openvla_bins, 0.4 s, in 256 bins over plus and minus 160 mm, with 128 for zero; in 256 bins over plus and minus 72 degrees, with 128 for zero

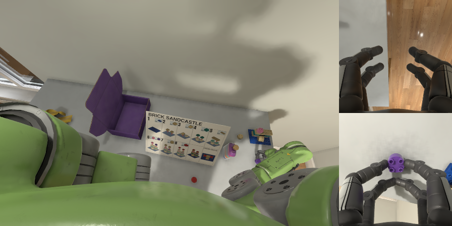R 550 283 820, 0 45 89, -18 -88 45, 24, tips 18 -19 145, 18 22 146, -18 5 140, -18 -5 141. L -496 275 602, 0 46 89, -17 88 -45, 46, tips 18 31 147, 18 -31 147, -18 -31 147, -18 31 147. Base. Camera 883, 0 -46 -89

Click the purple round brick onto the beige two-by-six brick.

143 87 103 128 129 133 20 128 128 128 128 128 128 128 128 128 128 128 128 128 128 128 128 128 128 93 128 128 128 128 128 128 128 128 128 128 128 128 128 128 128
